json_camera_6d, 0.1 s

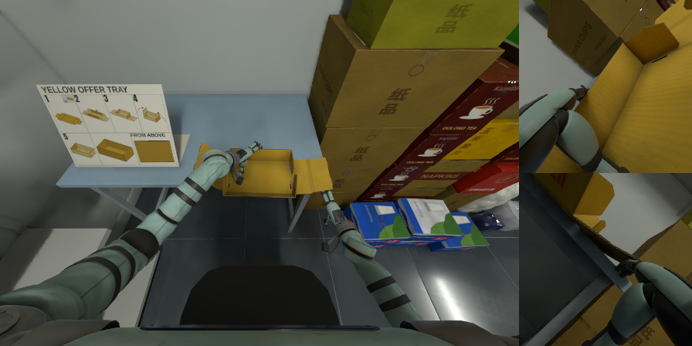R 244 125 673, -11 -5 99, -14 -99 -6, 81, tips 12 -31 89, 18 110 90, 4 110 91. L -34 -45 703, 20 32 93, -56 81 -15, 81, tips 13 32 88, 18 -110 89, 3 -111 91. Base. Head 0 49. Camera 1371, 0 -57 -82
{"right": {"position": [0.244, 0.125, 0.673], "rotation": [-0.984, 0.143, -0.101, -0.138, -0.989, -0.062], "gripper": 0.081, "thumb": [0.012, -0.031, 0.089], "index": [0.018, 0.110, 0.090], "middle": [0.004, 0.110, 0.091]}, "left": {"position": [-0.034, -0.045, 0.703], "rotation": [0.803, 0.488, -0.343, -0.561, 0.814, -0.154], "gripper": 0.081, "thumb": [0.013, 0.032, 0.088], "index": [0.018, -0.110, 0.089], "middle": [0.003, -0.111, 0.091]}, "base": [0.000, 0.000, 0.000], "head": [0.002, 0.850]}

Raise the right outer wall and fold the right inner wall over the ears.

{"right": {"position": [0.240, 0.107, 0.649], "rotation": [-0.985, 0.142, -0.101, -0.137, -0.989, -0.061], "gripper": 0.081, "thumb": [0.013, -0.031, 0.089], "index": [0.018, 0.110, 0.090], "middle": [0.003, 0.110, 0.091]}, "left": {"position": [-0.034, -0.041, 0.708], "rotation": [0.803, 0.488, -0.343, -0.555, 0.821, -0.132], "gripper": 0.081, "thumb": [0.014, 0.030, 0.090], "index": [0.019, -0.109, 0.091], "middle": [0.003, -0.111, 0.091]}, "base": [0.000, 0.000, 0.000], "head": [0.002, 0.850]}
